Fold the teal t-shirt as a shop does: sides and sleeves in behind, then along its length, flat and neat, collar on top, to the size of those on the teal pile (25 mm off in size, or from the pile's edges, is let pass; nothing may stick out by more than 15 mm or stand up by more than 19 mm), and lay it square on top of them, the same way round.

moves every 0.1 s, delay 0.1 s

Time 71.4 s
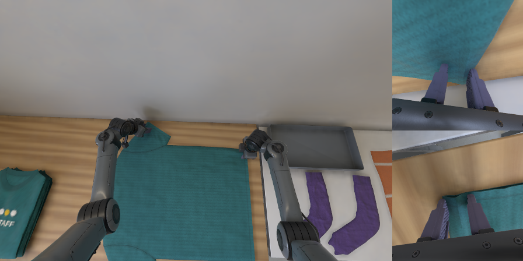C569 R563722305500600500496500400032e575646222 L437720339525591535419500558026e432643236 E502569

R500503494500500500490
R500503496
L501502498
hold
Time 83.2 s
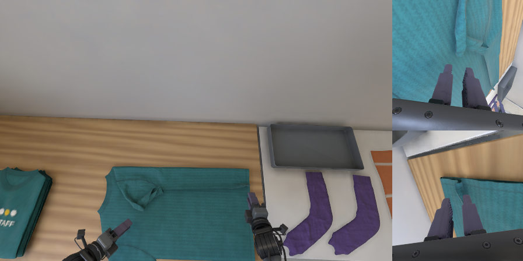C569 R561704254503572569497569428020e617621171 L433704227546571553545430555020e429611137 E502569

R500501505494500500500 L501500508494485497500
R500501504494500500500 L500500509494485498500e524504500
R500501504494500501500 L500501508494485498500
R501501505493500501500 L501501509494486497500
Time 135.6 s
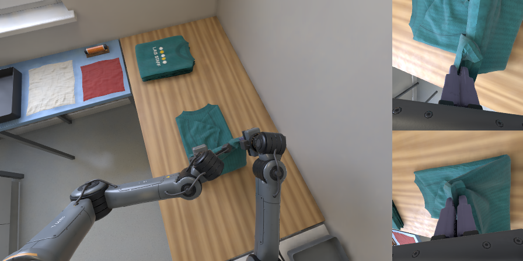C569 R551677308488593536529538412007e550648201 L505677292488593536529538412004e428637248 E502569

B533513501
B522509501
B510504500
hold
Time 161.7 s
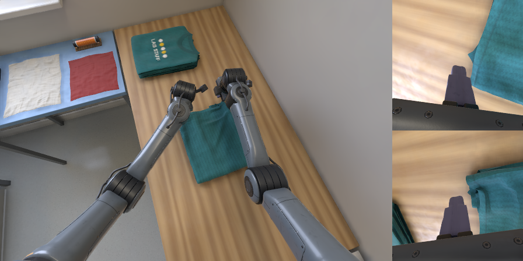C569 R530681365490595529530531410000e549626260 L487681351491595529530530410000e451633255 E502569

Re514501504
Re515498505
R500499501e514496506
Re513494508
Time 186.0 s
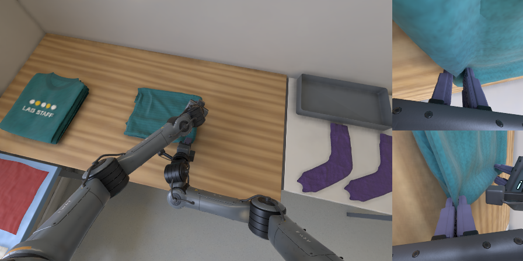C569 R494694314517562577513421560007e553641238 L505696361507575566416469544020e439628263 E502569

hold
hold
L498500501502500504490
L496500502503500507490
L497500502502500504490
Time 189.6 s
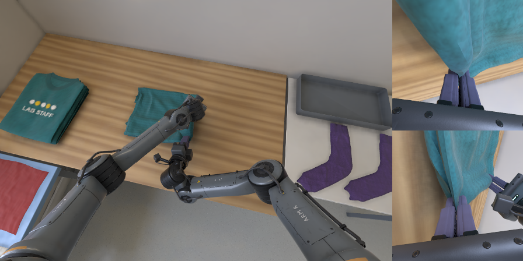C569 R491687314519550585477418553007e552622264 L500688361501579562417466545007e436626265 E502569

R497490501502494487500 L496489501499500499500
R496489501502493487500 L495489502499500498500
R496488501502493486500 L494489502499499498500
R496488502503493486500 L494487502499499497500
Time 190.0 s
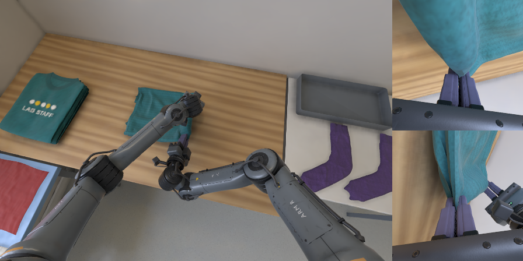C569 R490683315519543588456423547007e547615269 L498683362503580560416469545007e434627264 E502569

R496487502503493486500 L493487502499498497500
R495486501502492485500 L493487503500498497500
R496486502502492485500e499482511 L493486503500498496500
R497485502502493486500e501482512 L493485503499498496500
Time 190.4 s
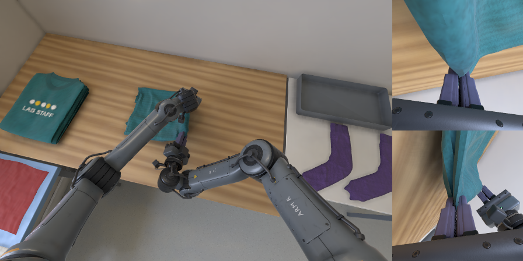C569 R488677316518535592435434538007e545608273 L495677363505580560414473543007e432627263 E502569

R498484502502493486500e501482511 L493484503499497496500
R497483502502493487500e502481511 L494483502499497496500
R498482502503494488500e502481510 L493482502499497496500
R498481502503494488500e503481510 L493481503500497496500
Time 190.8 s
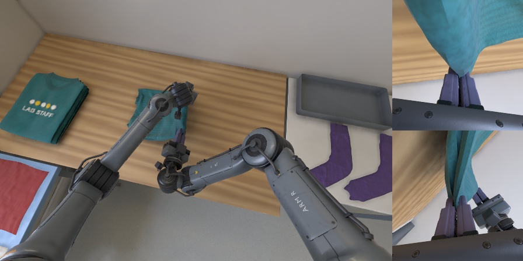C569 R487669317514528595420447528007e545600278 L492670364507581559411479540007e432629262 E502569

R498480502502493488500e504480510 L493480503500496496500
R499479502502493488500e505480509 L492479503499496495500
R500479502502493488500e506480509 L492478503499496495500
R499478503503493489500e507480508 L492479503500495495500
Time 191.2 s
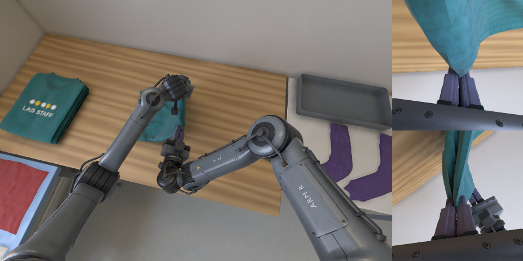C569 R486661317509523597409463517007e547591282 L489660365510580559407486535007e434630261 E502569

R499478503503493491500e507479508 L492479502500495495500
R499481502502494492500e506482506 L493481502500495496500
R500490501e504491503 L496489502
R500497500501499499500e501497501
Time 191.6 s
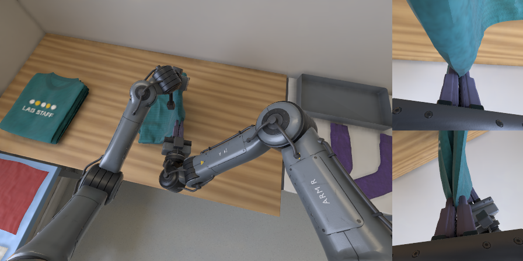C569 R486652318503519598404474508007e550585284 L486653366511580559404492529007e435631260 E502569

hold
hold
hold
L500500500
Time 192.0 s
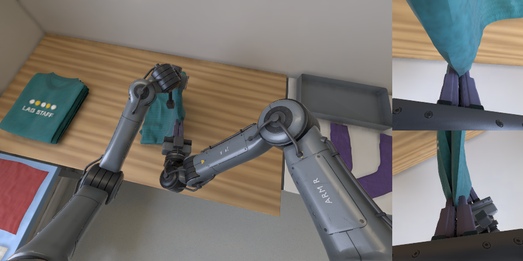C569 R486652318502518598404474507007e550584285 L485652366511580559404492528007e436630260 E502569

L500499500
hold
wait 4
R500498500500499499500 L500498501500500499500
R500490501501497496500 L497491501500498497500
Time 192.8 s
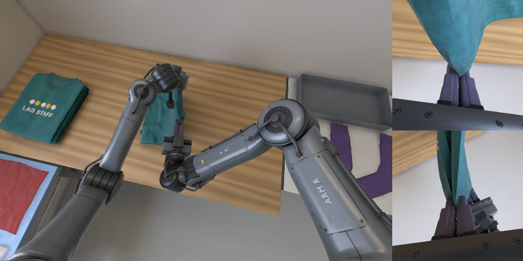C569 R486652318502518598404475507007e550584285 L485652366511580559404492528007e436630260 E502569

R501482502503495494500 L493483502500495496500
R501479503503494493500e508480505 L492478502500494495500
R501478503503493493500e509478504 L491478502500494495500
R501478503504493493500e503474504 L491479502500494496500
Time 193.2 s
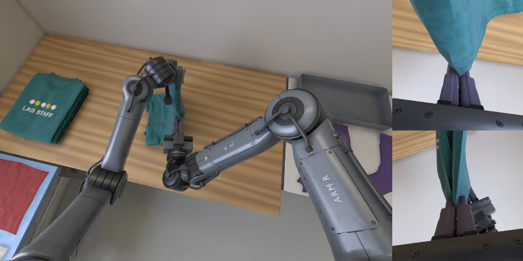C569 R486643319494514599401484497007e553575287 L482643367512579560402499520007e440631260 E502569

R501478503504493494500 L491479502500494496500
R500478503503493495500 L491478502501494495500
R501479503503494495500 L492478501501494495500
R502479502503494495500 L492479501501494496500
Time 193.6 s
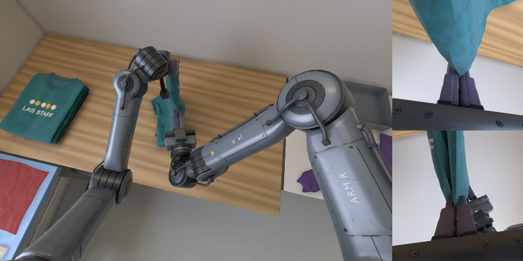C569 R486633320485510598401493486007e553563288 L478633367512578562401506511007e443630260 E502569

R501479502503494495500 L492479501500494496500
R501479503503494496500 L492479501500494496500
R501480503502494497500 L493479501501495496500
R501480502502495497500 L493480500501495497500
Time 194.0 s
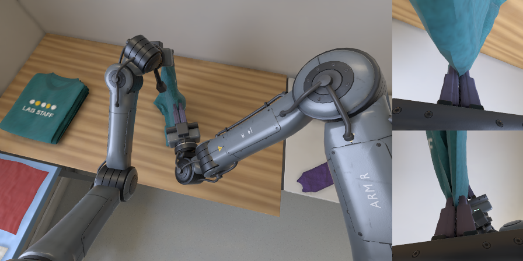C569 R487624322477507597403500477007e555551287 L475624368511576563401512503007e447629261 E502569

R501480502502495496500 L494481500501495497500
R501481502502495497500 L494481500501495497500
R501482502502496497500 L494481500501496497500
R501482502502496497500 L495482500501496497500
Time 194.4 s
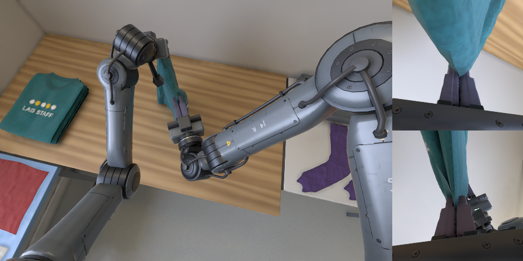C569 R487616322470506595405505470007e557541285 L472616367511575565401517497007e449627263 E502569

R501482502502496498500 L495483500501496497500
R501483502502496498500 L496483499501496497500
R501484501502496498500 L496483499501496498500
R501484502501496498500 L496484500501496498500
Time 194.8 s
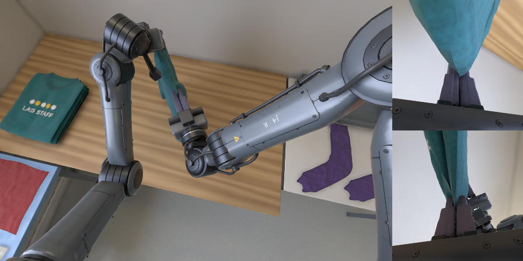C569 R488608323465504594407509465007e557531282 L470608367510574567403521491007e451625265 E502569

R501484502501497498500 L496485500501497498500
R501485501501497498500 L496486499501497498500
R501487501501497499500 L496487499501497498500
R501488501501497499500 L497487500501497498500
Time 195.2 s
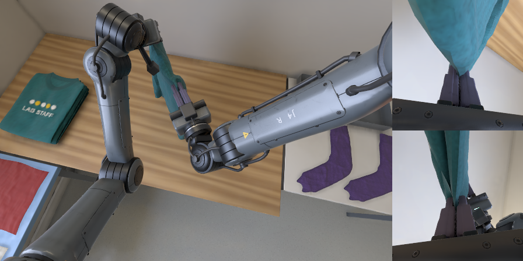C569 R489602324461504592409512460007e558524278 L468602367509572568404524487007e451624266 E502569

R501488501501497499500 L498488500501497498500
R500488501501498499500 L498489500
R500490501501498499500 L498490499500498499500
hold
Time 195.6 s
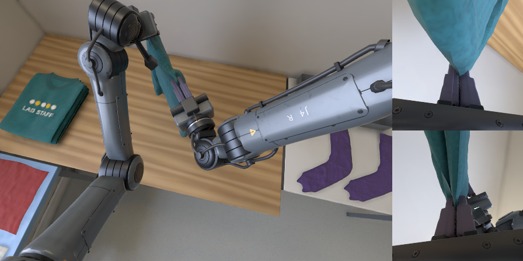C569 R489597324457503590411514457007e558518274 L467597367508572569405526484007e452622268 E502569

R500498500 L500498500
hold
hold
hold
hold
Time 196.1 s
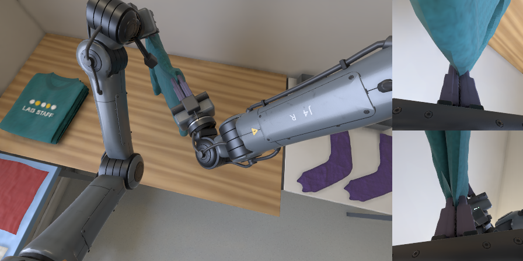C569 R489597324457503590411514457007e558517274 L467597367508572569405527483007e452622268 E502569

L499500500
hold
hold
L500500500
hold
hold
L500500500
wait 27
R496499503 L496499503
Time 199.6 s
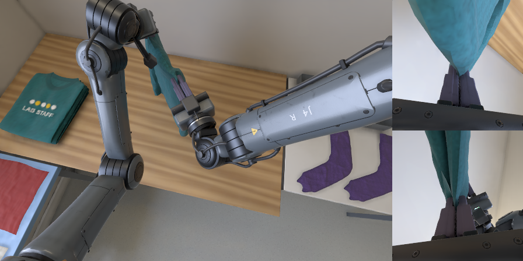C569 R489597324457503590411514457007e558517274 L467597367508572569405527483007e452622268 E502569

R493498506500499499500 L492498506501499499500
R491497508 L490497508
R490496509 L490497508
R490497509 L489497509
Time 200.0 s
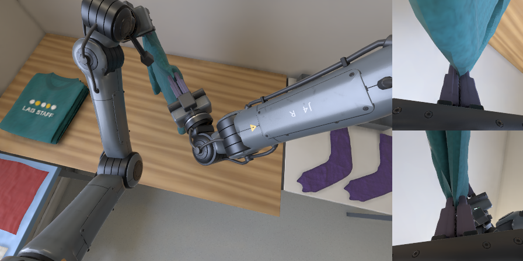C569 R486596327457504590411515457007e561520276 L464596369508571570405527483007e451620270 E502569

R489496510501499499500 L487496509501499499500
R487496510 L486496510
R486496511500499499500 L485497511500499499500
R486496512500499499500 L485496512501499499500
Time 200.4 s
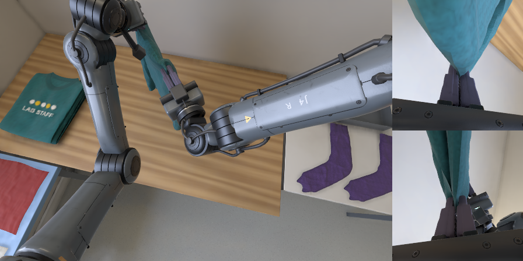C569 R480594331456503590412516456007e564525279 L458595373508571570406528482007e450618272 E502569

R486496512501499499500 L485495512501499499500
R484496512501499499500 L483496512501499499500
R484495513 L483495513501499498500
R484495514500499499500 L482495514
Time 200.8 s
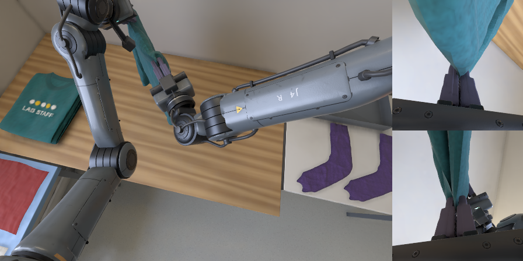C569 R474593337455503589412517455007e564529281 L451593379509570571407530482007e447615275 E502569

R483495515 L482495514501499499500
R482496515501498499500e491505502 L481495514501499499500
R482495514501498499500e489503501 L481495514501499499500
R482494515e489503501 L481495515501499499500
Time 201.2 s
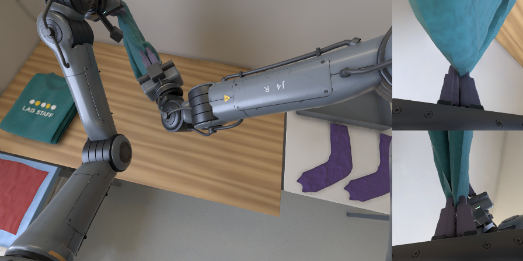C569 R466591344453503588413519454007e561532282 L443591385509569572407532481007e444610279 E502569

R483495515500499499500e488504501 L481495515501499499500
R482495515501499498500 L480495514501498498500
R482495515501499498500 L481495514
R482495515 L481495515501499499500
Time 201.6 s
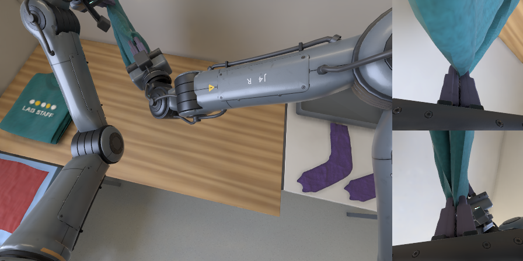C569 R458588350453503588414521453007e555535283 L434589391509568573408535480007e439604282 E502569

R483496515500499499500 L481494515501499499500e486484508
R483495514501498499500 L481495514501499498500e485484507
R483495514 L481495513
R484496514500499499500 L482496513501499499500
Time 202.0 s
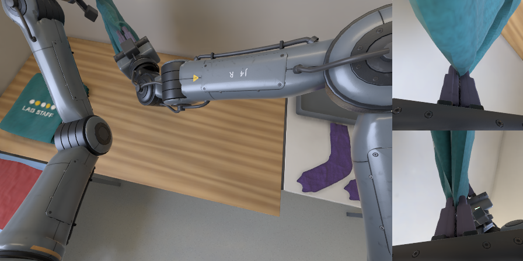C569 R451586357451503587415522452007e549538283 L426587398510567574409537479007e433598285 E502569

R484495513500499499500 L483495513
R484495513501499499500 L484495513501499499500
R485496513501499499500e491514502 L484495512501499499500
R486496511e494517503 L484496511501499499500
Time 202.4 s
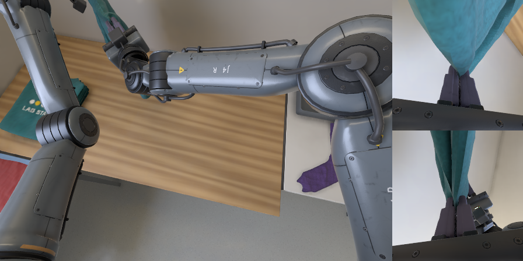C569 R444585362450504587416523451007e545541283 L419585403510566574410538479007e430592287 E502569

R488496511500499499500e494516503 L486496511500499499500
R488496511501499499500 L487496510500499499500
R488496510 L487496510501499499500
R488497508 L488497509501499499500
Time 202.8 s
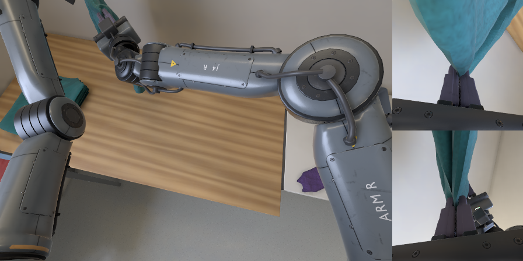C569 R438583368449503586417525450007e540548284 L412583408510566575411540478007e424583288 E502569

R490497508500499499500e492508499 L489497508
R491498508e492510500 L490497508
R493498507e493510500 L492498507501499499500
L496499503
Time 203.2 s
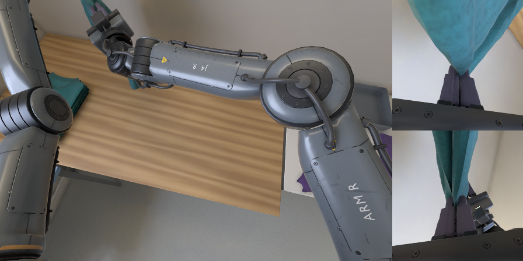C569 R433582372449504586418526449007e537552283 L408582412510565575411540477007e421577289 E502569

R500500501
L500499500
hold
hold
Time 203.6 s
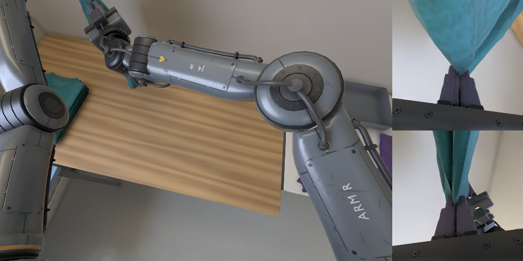C569 R433582372449504586418526449007e536552283 L407582412510564576412541477007e421577289 E502569

hold
hold
hold
hold
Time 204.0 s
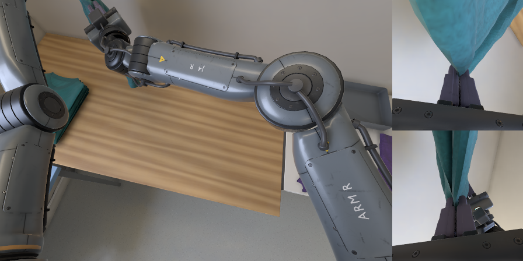C569 R433582372449504586418526449007e537552283 L407582412510564576412541477007e421577289 E502569

hold
hold
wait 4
B501499501
B505497505
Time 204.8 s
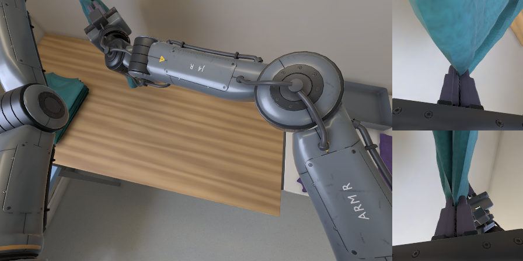C569 R433582372449504586418526449007e537552283 L407582412510564576412541477007e421577289 E502569

B511494511
B519489518
B527485525
B534482531
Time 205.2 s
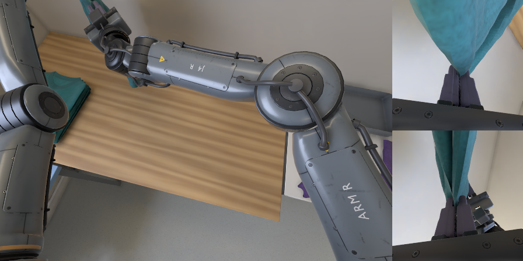C569 R433582372449504586418526449007e537552286 L407582412510564576412541477006e421577290 E502569

R500499501 B539479537
B545476542
B550474547
B554472551
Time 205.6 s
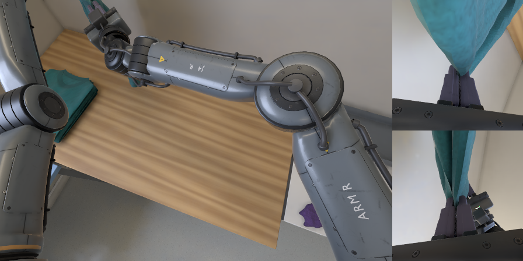C569 R433582372449504586418526450007e536552287 L407582412510564576412541477006e421577291 E502569

B557471553
B559470555
B561469557
B562469558
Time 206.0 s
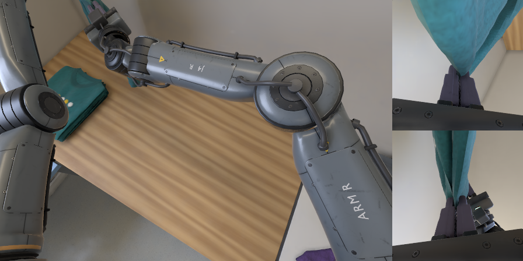C569 R433582372449504586418526450007e536552287 L407582412510564576412541477006e421577291 E502569

B562469558
B560469557
B558470554
L500501500499500500500 B555472551
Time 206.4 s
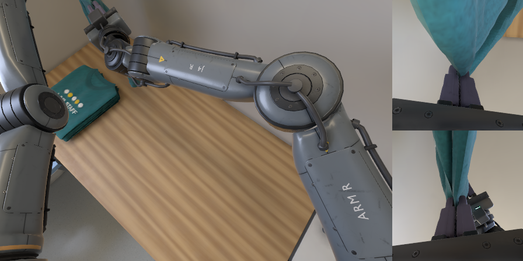C569 R433582372449504586418526450007e536552287 L407581412510564576412541477006e421577290 E502569

B551474548
B546476544
L499500499 B541478539
B535481533
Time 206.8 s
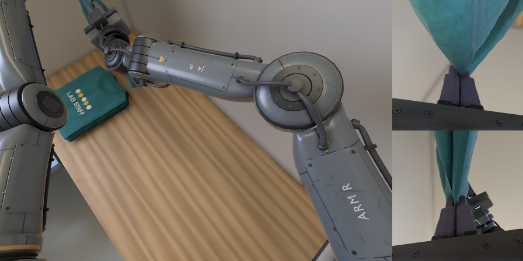C569 R433581372449504586418526450007e536552286 L407582412511565575412541477006e421576290 E502569

B528484527
B521487520
B511492514
B502497507
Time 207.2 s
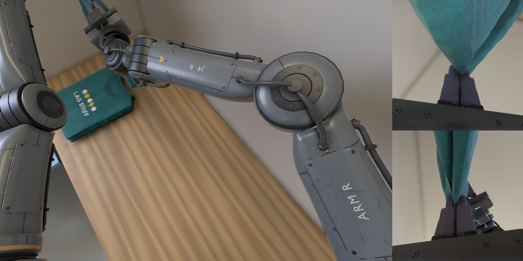C569 R433581372449504586418526450007e536552283 L407582412511565575412541477006e421576289 E502569

hold
hold
hold
hold
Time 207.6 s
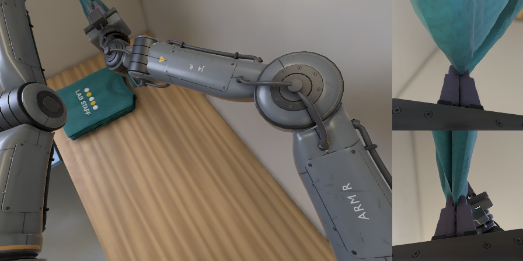C569 R433582372449504586418526449007e536552283 L407582412511565575412541477006e421576289 E502569

hold
hold
hold
hold
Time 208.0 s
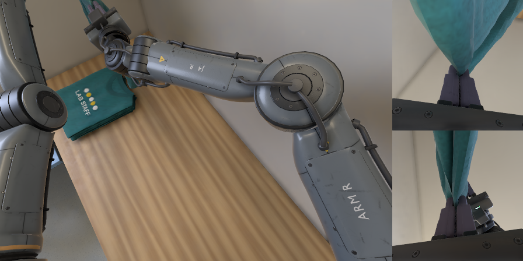C569 R433582372449504586418526450007e537552283 L407582412511565575412541477006e421576289 E502569

E510492
E536471
E568444
E595422
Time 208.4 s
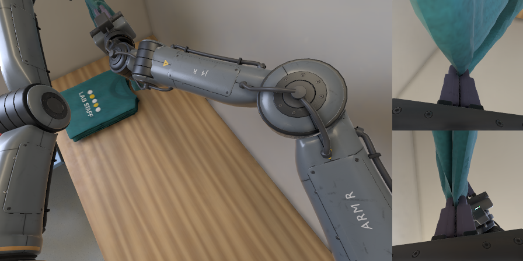C567 R439582375453504588415526453007e539553281 L415582416514565575411541481006e423577292 E505567

E605414
E595422
E566446
hold
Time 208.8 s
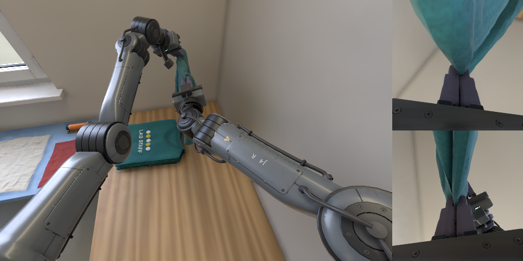C545 R508589382496504600403526496007e556560253 L504589429546565561412541522006e457584315 E531545

hold
hold
hold
hold
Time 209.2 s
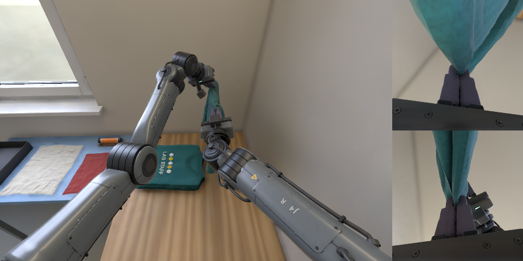C541 R520591380504504600403526503007e557562248 L521591427550565557414541530006e464585317 E536541

hold
R502500501 L501500501
R503500502 L503500502
R504500503 L504499503
R505499504 L504499503
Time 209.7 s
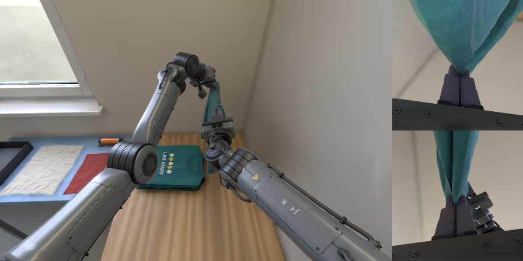C541 R521591381504504600403526503007e557562248 L522591428550565557414541529006e464583317 E536541

R505499503 L504500503
R504500502 L504500503
hold
hold
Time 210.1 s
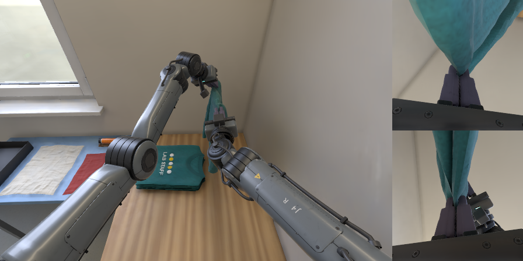C541 R523591382505504600403526503007e557563248 L523591429550565557414541530006e464581318 E536541

hold
hold
hold
hold
